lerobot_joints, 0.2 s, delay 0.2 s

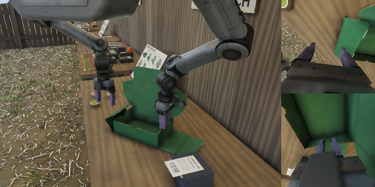R joints 43 26 -91 82 -59 -37 50, 340 -117 79, -2 0 -100, 100 -7 -2, 26. L joints 51 42 -98 98 -57 -32 -45, 337 209 127, 0 0 -100, -5 -100 0, 82. Torso joints 678. Base. Camera -461 -436 611, 80 44 -40, 48 -88 -2
{"right_j1.pos": 42.6, "right_j2.pos": 26.1, "right_j3.pos": -90.6, "right_j4.pos": 82.1, "right_j5.pos": -59.0, "right_j6.pos": -36.5, "right_j7.pos": 49.6, "right_grip.pos": 28, "left_j1.pos": 51.4, "left_j2.pos": 42.1, "left_j3.pos": -98.2, "left_j4.pos": 97.9, "left_j5.pos": -57.5, "left_j6.pos": -31.9, "left_j7.pos": -44.8, "left_grip.pos": 88, "t1.pos": 678.5, "forward.pos": 0.0, "left.pos": 0.0, "turn_left.pos": 0.0}

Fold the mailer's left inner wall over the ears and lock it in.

{"right_j1.pos": 42.2, "right_j2.pos": 26.0, "right_j3.pos": -91.1, "right_j4.pos": 81.0, "right_j5.pos": -58.0, "right_j6.pos": -36.3, "right_j7.pos": 48.7, "right_grip.pos": 29, "left_j1.pos": 49.2, "left_j2.pos": 37.3, "left_j3.pos": -97.6, "left_j4.pos": 94.4, "left_j5.pos": -54.5, "left_j6.pos": -31.4, "left_j7.pos": -45.3, "left_grip.pos": 88, "t1.pos": 677.9, "forward.pos": 0.0, "left.pos": 0.0, "turn_left.pos": 0.0}
